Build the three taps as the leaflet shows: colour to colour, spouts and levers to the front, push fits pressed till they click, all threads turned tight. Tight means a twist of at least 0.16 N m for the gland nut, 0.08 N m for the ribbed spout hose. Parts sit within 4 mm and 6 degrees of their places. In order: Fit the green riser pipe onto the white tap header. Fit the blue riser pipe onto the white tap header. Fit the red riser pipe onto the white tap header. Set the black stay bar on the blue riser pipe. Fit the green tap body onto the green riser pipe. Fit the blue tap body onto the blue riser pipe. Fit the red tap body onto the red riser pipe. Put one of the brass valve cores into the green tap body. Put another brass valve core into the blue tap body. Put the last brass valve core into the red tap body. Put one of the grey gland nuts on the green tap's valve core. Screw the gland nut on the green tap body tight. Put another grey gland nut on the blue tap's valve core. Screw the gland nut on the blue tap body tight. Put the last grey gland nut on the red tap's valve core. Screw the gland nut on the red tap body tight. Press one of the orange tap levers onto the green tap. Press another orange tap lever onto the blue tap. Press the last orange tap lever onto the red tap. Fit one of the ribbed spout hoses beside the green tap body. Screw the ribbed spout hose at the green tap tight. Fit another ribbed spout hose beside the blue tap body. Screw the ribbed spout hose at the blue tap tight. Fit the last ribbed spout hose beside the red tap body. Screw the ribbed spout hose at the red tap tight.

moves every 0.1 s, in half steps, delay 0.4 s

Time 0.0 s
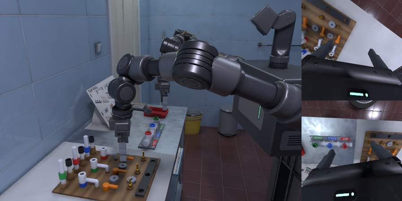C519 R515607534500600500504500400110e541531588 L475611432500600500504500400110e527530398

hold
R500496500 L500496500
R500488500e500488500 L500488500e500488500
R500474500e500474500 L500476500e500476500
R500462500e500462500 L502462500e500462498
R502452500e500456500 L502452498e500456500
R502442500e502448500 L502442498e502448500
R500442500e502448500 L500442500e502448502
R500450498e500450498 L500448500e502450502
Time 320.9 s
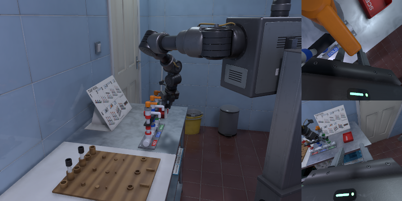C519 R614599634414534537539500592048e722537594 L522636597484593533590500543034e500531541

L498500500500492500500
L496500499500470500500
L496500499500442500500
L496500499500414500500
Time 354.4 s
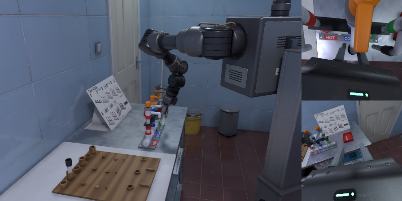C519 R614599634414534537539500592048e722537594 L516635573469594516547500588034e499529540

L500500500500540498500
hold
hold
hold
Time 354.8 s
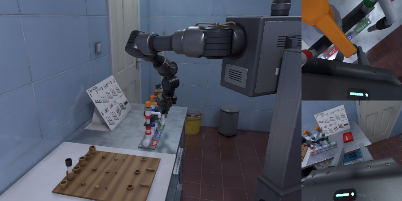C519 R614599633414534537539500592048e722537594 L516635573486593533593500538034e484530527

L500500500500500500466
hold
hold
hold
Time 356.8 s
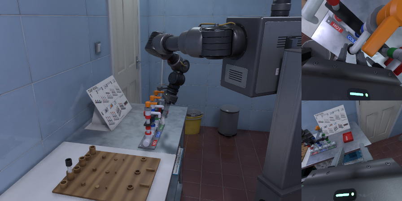C519 R614599634414534537539500592048e722537594 L516634573466593489469500595025e507532545

L500500498500472500500
L500500498500480500500
hold
L500500498500502500500
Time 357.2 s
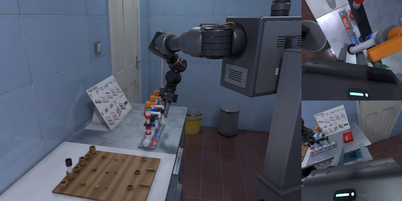C519 R614599634414535537539500592048e722537594 L516634573472593477435499576025e511533548

hold
hold
hold
hold
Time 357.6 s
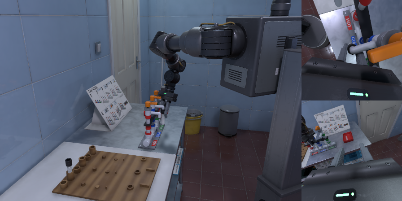C519 R614599634414535537539500592048e722537594 L516634573475593474426500567025e512532548

L500500500500500500531
hold
hold
hold
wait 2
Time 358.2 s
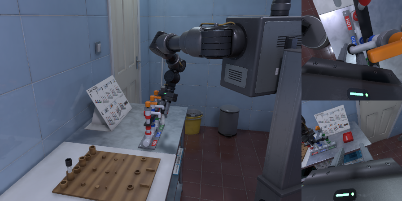C519 R614599634414535537539500592048e722537594 L516634573475593474427500568025e512532548

L502498500502502500500
L507494504500512500500
L517490508500524500500
L530484513500536500500
L542480513500544500500
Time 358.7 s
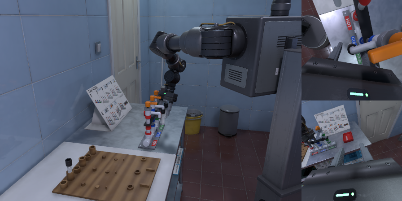C519 R614599634414535537539500592048e722537594 L516634573475593474427500568056e512532548

L543472501500552500500
L539468480500558500500
L525466452500556500500e479454493
Re500500500 L512466427500550500500e467454485
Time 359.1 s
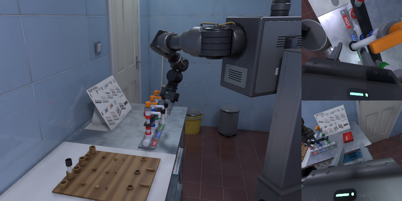C519 R614599634414535537539500592048e722537594 L519633574472593478437499578056e514530549

L491466402500544500500e451460473
L474468384498542498500e437466462
L457470376498544500500
L447472378498546500500
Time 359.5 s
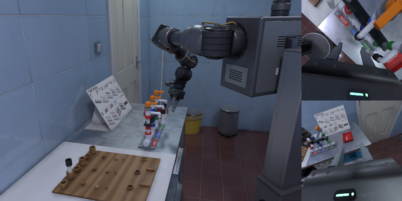C519 R614599634414534537539500592048e722537594 L527627571466593490469499595056e514523550

L432478387498548500500
L420484397498548500500
L405492410498546500500
L395500418500540500500
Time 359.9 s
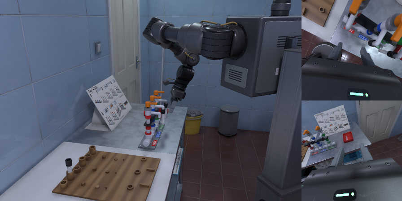C519 R614599634414534537539500592048e722537594 L524621554464593499495499600056e503516543

L384510424500532500500e369514281
L379516425500522500500e391522249
L382520429500514500500e424538236
L386522430500508500500e464554242
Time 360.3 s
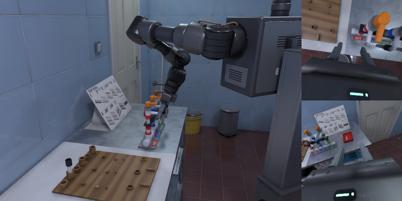C519 R614599634414534537539500592048e722537594 L508617531467594512531499595056e483515525

L385524428e499550269
L381526427500502502500
L379526427
L378526429
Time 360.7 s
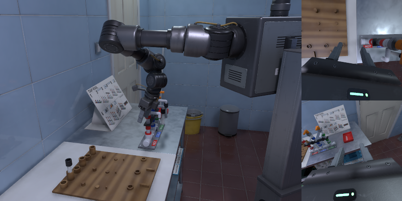C519 R614599634414535537539500592048e722537594 L485620516469594517546499589056e462520480

L380526429
L380528429
L380528429
L382528429
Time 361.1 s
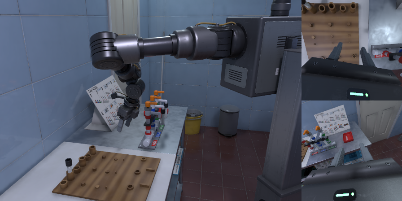C519 R614599633414535537539500592048e722537594 L463625502469594517548500588056e464527441

L386530432
L393534436
L408534445
L423530457
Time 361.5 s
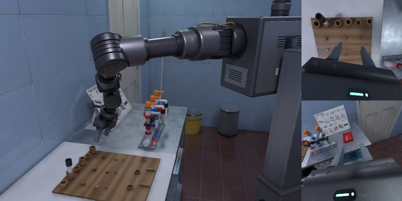C519 R614599633414534537539500592048e722537594 L442630490469594517548500588056e468526428

L445526470
L464520478
L482512488
L495504497
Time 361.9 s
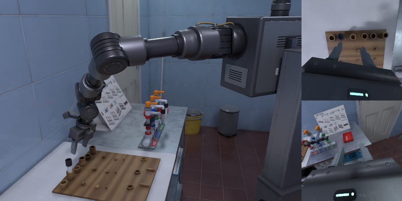C519 R614599633414535537539500592048e722537594 L420636476469594517548500588056e468527429

hold
hold
hold
L500500500
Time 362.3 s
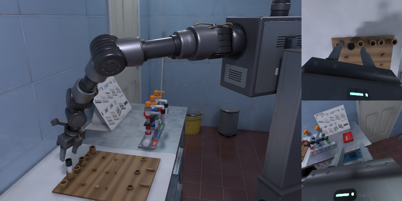C519 R614599634414535537539500592048e722537594 L410641470469594517548500588056e466529435

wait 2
L500508500500500500486
L500516500
L500526500
L500534500
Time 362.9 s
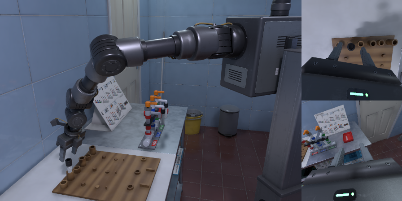C519 R614599634414535537539500592048e722537594 L409641470469594517548500588056e466529435

L500538500500498502500
L502538498e497526522
L500530500
L502524498
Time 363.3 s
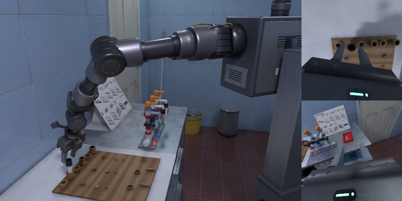C519 R614599634414535537539500592048e722537594 L409644470469594517548500588042e465530437

hold
hold
L500500500
hold
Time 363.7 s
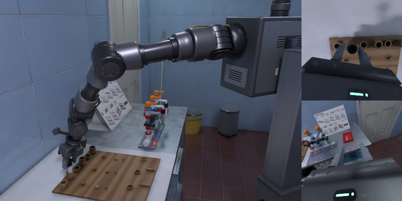C519 R614599634414535537539500592048e722537594 L409651470468593517547500588042e464534442

hold
L500500500500500500460
L500500500500500500460
L500500500500500500460
L500500500500500500471
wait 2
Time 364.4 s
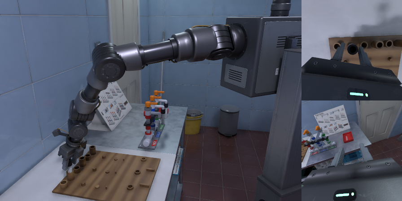C519 R614599634414535537539500592048e722537594 L409652470468593517547500588042e464535443

L500492500
L500480500
L500464500
L502448500
L502430500
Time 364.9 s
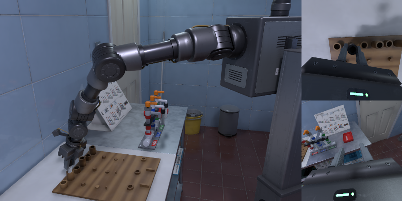C519 R614599634414535537539500592048e722537594 L409652470468593517547500588025e464535443

L500416498
L507412504
L521422515500502500500
L543440530500504500500
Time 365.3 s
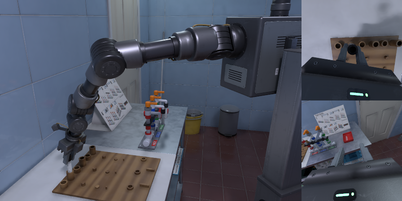C519 R614599634414535537539500592048e722537594 L409645470468593517547500588025e465531438

L559458541500504500500
L579476558500504498500
L597494570500506498500
L608506577500508498500
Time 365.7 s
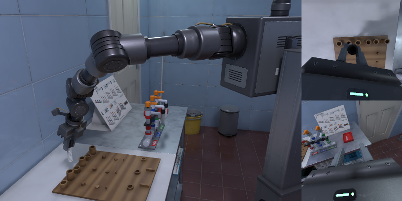C519 R614599633414534537539500592048e722537594 L411630471468593517548500588025e468525427

L614510580500508500500
L615510582500508500500
L616508580500506500500
L614510578500506498500
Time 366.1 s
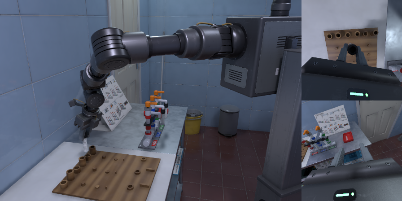C519 R614599634414535537539500592048e722537594 L428625483469593518551500586025e470523424

L614508580500506498500
L614510580500508500500e477530606
L614510580500508500500e480530622
L610510579500510500500e487530634
